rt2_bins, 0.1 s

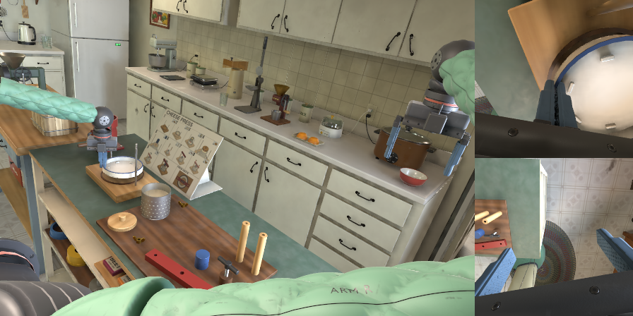R 740 -572 515, 0 0 -100, 0 -100 0, 110. L 813 505 88, 0 0 -100, 69 -72 0, 2. Base. Camera -30 -499 749, 83 39 -41, 48 -87 15

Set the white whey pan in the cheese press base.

0 128 128 128 128 128 128 0 128 128 126 128 128 128 255 128 128 128
